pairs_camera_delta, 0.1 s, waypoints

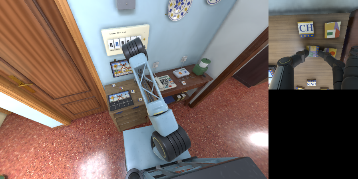R 67 -94 1178, 0 62 78, 97 -18 15, 27, tips 0 -26 176, 30 122 160, 0 25 178, -30 124 158. Camera 894, 0 -62 -78

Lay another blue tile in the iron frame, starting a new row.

position x=+0 y=+2 z=+2 rotation rx=+0.2 ry=-0.5 rz=-0.7 grip=-16 thumb thumb_x=+0 thumb_y=+6 thumb_z=+0 index index_x=+0 index_y=+4 index_z=-4 middle middle_x=+0 middle_y=+0 middle_z=-1 ring ring_x=+0 ring_y=+0 ring_z=+0
